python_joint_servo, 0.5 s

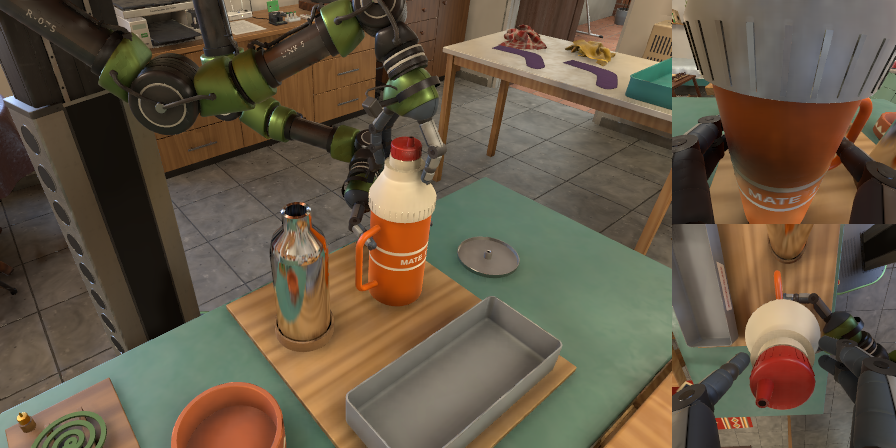R joints -40 42 75 -30 -90 -135, 611 152 1146, -1 0 -100, -98 22 1, 75, tips 0 -47 145, 12 46 147, -12 46 147. L joints 14 0 83 82 -80 1, 608 151 1003, 88 -43 -20, -44 -90 0, 96, tips 0 55 145, 12 -58 146, -12 -58 146. Torso joints 764. Base. Camera 936 -453 1520, -49 64 -59, 80 61 -1
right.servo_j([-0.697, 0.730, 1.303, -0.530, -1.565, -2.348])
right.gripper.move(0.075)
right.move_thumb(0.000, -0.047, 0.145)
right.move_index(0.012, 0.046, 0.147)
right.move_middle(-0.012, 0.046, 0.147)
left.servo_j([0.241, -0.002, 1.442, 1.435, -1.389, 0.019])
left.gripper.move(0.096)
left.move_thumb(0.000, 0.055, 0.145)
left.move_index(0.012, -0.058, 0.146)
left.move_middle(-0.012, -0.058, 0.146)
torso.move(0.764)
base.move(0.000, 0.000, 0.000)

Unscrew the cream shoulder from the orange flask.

right.servo_j([-0.721, 0.896, 0.990, -0.739, -1.904, -1.668])
right.gripper.move(0.066)
right.move_thumb(0.000, -0.042, 0.146)
right.move_index(0.012, 0.042, 0.147)
right.move_middle(-0.012, 0.042, 0.147)
left.servo_j([-0.141, -0.195, 1.634, 1.493, -0.378, 0.145])
left.gripper.move(0.081)
left.move_thumb(0.000, 0.028, 0.144)
left.move_index(0.012, -0.034, 0.147)
left.move_middle(-0.012, -0.034, 0.147)
